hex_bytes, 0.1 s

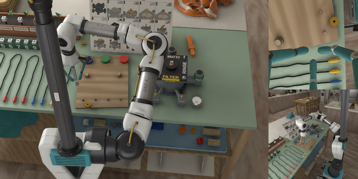R -297 1297 962, 0 100 -1, -70 -1 -72, 22, tips 0 -18 199, 15 9 199, -15 9 199. Base. Camera 1411, -2 82 57, 100 2 0

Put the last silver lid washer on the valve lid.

76E91786D7F88037C7DF7800800800800800800800800800800800800
